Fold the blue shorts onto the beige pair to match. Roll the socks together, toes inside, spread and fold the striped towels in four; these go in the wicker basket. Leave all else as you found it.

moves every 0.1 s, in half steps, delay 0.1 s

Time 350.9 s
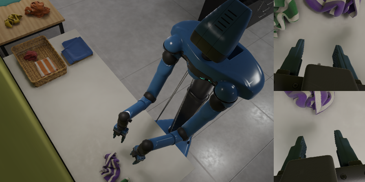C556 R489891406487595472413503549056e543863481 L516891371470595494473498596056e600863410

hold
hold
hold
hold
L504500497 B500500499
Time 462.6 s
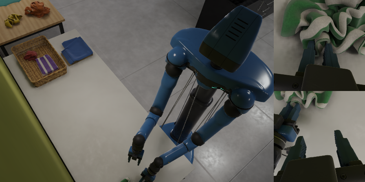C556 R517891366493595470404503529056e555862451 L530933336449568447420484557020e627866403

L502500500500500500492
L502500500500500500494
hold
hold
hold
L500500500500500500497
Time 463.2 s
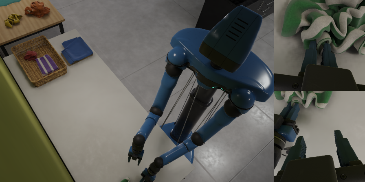C556 R517891366493595470404503529056e555862451 L531933336449568447420484557014e627866403

L500500500500500500493
L500498500500500500493
L500498500500500500505
hold
hold
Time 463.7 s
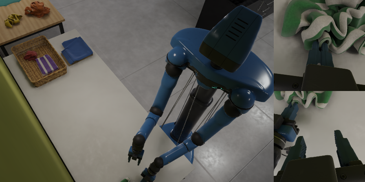C556 R517891366493595470404503529056e555862451 L531933336449568447420484557004e627866403

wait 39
L500500502500500500494
hold
hold
hold
hold
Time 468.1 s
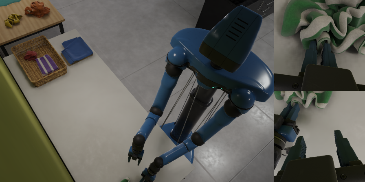C556 R517891366493595470404503529056e555862451 L531933337449568447420484557010e627866403

hold
L500500500500500500495
hold
L500498500
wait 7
R494496513496496501500 L504480501504498501500
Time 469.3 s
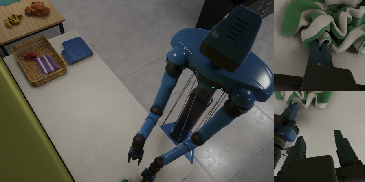C556 R517891366493595470404503529056e555862451 L531933336449568447420484557003e627866403

R488494531490494500495 L509458504509498502500
R483490548484490501500 L514436509513498502500
R477486560480486502492 L517418513517496503500
R477486561478486502500 L519410515518494507500
R481488559478486502500 L519410515520492508500
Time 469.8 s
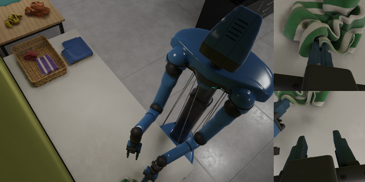C556 R513889375495591459402505521048e556867461 L534920338449572453419477554003e632868405

R489490549480486500500 L519412515520490510500
R496490540480488502500 L519410515521488514500
R500490533482488501500 L522412516524484518500
R504490530482488501500 L522412518524482520500
R506490529482488501500 L520410519525482522500
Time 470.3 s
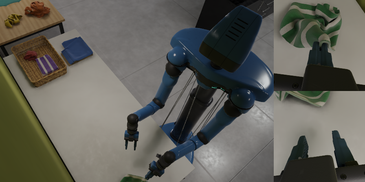C556 R510886388500581441400506508048e561871475 L539895343445574462418458539003e637869407

R506490529482490501500 L520410519525484522500
R505490527484490501500 L522412518524484520500
R505492526484490501500 L520414517526484519500
R507494523484490501500 L516420517528486517500
R506494519488490500500 L515426515529488515500
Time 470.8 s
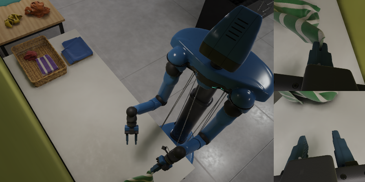C556 R512883396506570429400505496048e567872483 L545870348436570470424437514003e639870406

R505494517490492500500 L513434516531492512500
R507494513490494500500 L511440514533494512500
R506496509492496500500 L507446513534496510500
R505498507494496501500 L505452515534500508500
R507498505494496501500 L507454515534500508500
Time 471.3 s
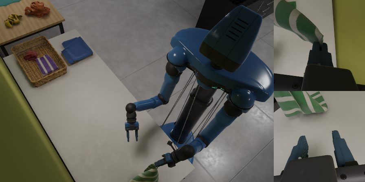C556 R514882401511562423401504489048e571872486 L549853352429569486431428488003e634867399

R507496505494496499500 L507454515536500507500
R505496505494496499500 L507454515536502507500
R505498505496496501500 L507454515534502508500
R507498505496496501500 L507454513534502508500
R507496507494496501500 L507454515536502507500
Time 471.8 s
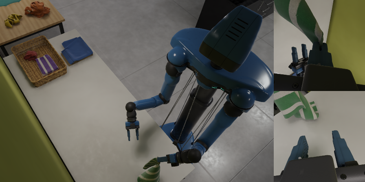C556 R515881402514558420401502485048e573872487 L551840357425565509436431465003e629863389

R507496507494496501500 L507452515536500507500
R505498505494498499500 L507452515536500507500
R505498505494498499500 L507452515536502507500
R507496505494496501500 L507452513534502508500
R507496505496496501500 L507452513534502508500
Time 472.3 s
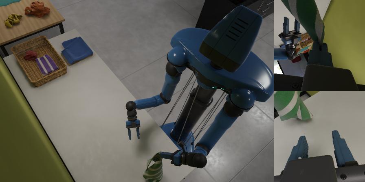C556 R517881403516554417402501482048e575872489 L553827361421553531440443444003e628859382

R505498505496496501500 L507452513534500508500
R505498505496496501500 L506460511528500507500
R505498505496498499500 L503472507519502504500
L503486504511502502500
L500496502504500501500
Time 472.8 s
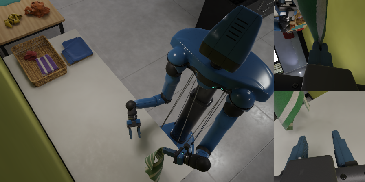C556 R519880405519550415402500479048e576872489 L554816364419538544442457431003e629857377

hold
L500500500
hold
hold
hold
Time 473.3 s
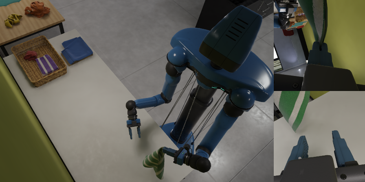C556 R518880405519550415402500479048e576872489 L554815364419537545442458430003e629857378

R498498502
hold
R500498500
hold
hold
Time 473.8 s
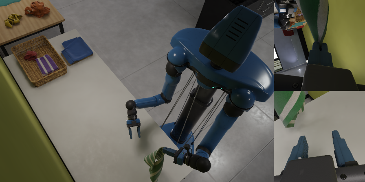C556 R518880405519550415402500479048e576872489 L554815364419537545442458430003e629857378

hold
B500496499
B499490497
B498484495
B497477493
